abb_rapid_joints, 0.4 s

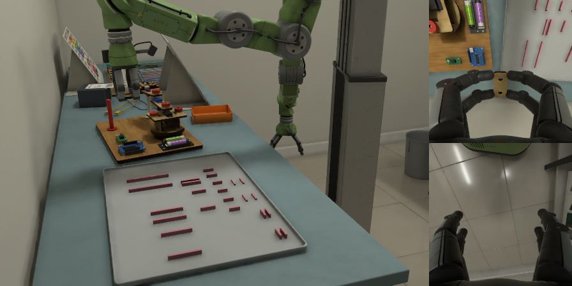R joints 92 2 -12 70 160 71 60, 70 -458 519, 0 0 -100, 99 13 0, 126, tips 18 -74 147, 18 74 147, -18 74 147, -18 -74 147. L joints 21 19 73 21 117 151 29, 560 383 1012, -1 1 -100, -38 92 1, 18, tips 19 17 130, 18 -18 130, -18 -17 130, -18 17 130. Torso joints 705. Base. Camera 246 1480 1314, 8 -93 -36, -100 -7 -3
T_ROB_R: MoveAbsJ [92.3,2.0,-11.8,70.5,160.3,71.4,60.4], vmax, fine, tool0;
T_ROB_R: g_MoveTo 126.1;
T_ROB_R: Set_thumb [18.4,-73.9,146.7];
T_ROB_R: Set_index [18.4,73.7,146.7];
T_ROB_R: Set_middle [-18.4,73.7,146.7];
T_ROB_R: Set_ring [-18.4,-73.7,146.7];
T_ROB_L: MoveAbsJ [20.9,19.3,73.4,20.6,116.7,150.7,28.8], vmax, fine, tool0;
T_ROB_L: g_MoveTo 18.2;
T_ROB_L: Set_thumb [18.6,16.7,129.9];
T_ROB_L: Set_index [18.4,-17.6,129.8];
T_ROB_L: Set_middle [-18.4,-16.9,129.8];
T_ROB_L: Set_ring [-18.4,17.0,129.8];
Set_torso [705.0];
Set_base [0.0,0.0,0.0];

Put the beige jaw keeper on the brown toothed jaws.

T_ROB_R: MoveAbsJ [92.3,2.0,-11.8,70.5,160.3,71.5,60.3], vmax, fine, tool0;
T_ROB_R: Set_thumb [18.4,-73.8,146.7];
T_ROB_R: Set_index [18.4,73.6,146.7];
T_ROB_R: Set_middle [-18.4,73.6,146.7];
T_ROB_R: Set_ring [-18.4,-73.6,146.7];
T_ROB_L: MoveAbsJ [8.2,19.2,73.4,20.6,117.3,150.9,43.1], vmax, fine, tool0;
T_ROB_L: g_MoveTo 1.4;
T_ROB_L: Set_thumb [18.6,14.3,128.5];
T_ROB_L: Set_index [18.4,-13.4,128.3];
T_ROB_L: Set_middle [-18.4,-12.0,127.3];
T_ROB_L: Set_ring [-18.4,11.7,127.4];
Set_base [0.0,-0.1,0.0];
